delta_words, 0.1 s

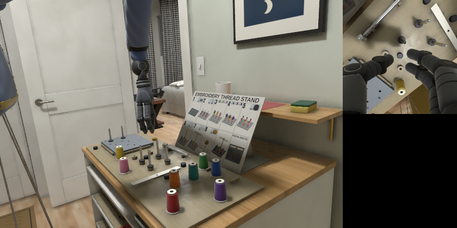R -115 272 1004, 6 99 -11, -21 -9 -97, 24, tips 0 -24 177, 15 23 178, -15 22 178. Camera 422, -2 21 98, 100 8 0

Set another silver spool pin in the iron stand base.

R right 16 down 17 near 15 tipaway 0 close 1t500500500i500500500m500500500
